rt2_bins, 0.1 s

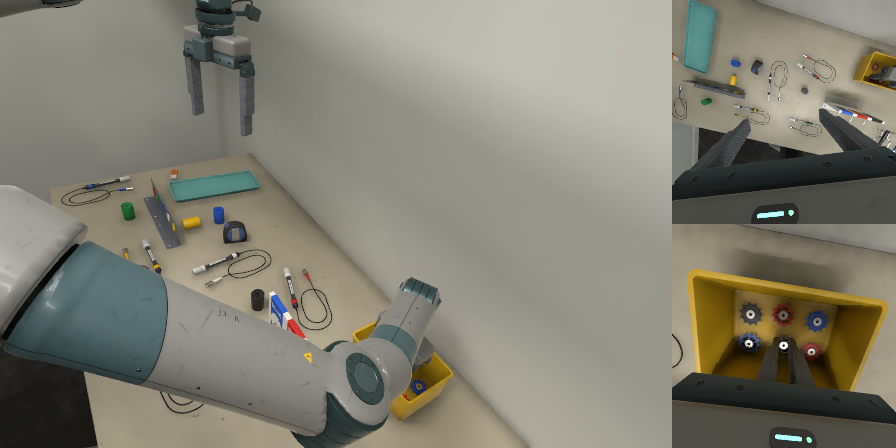R 603 -528 26, 0 0 -100, -39 -92 0, 17. L 603 -27 489, 0 0 -100, 0 -100 0, 128. Base. Camera 56 -619 830, 71 37 -60, 54 -83 12

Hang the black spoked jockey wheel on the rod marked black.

0 128 128 143 126 123 128 230 128 128 128 128 128 128 0 128 128 128
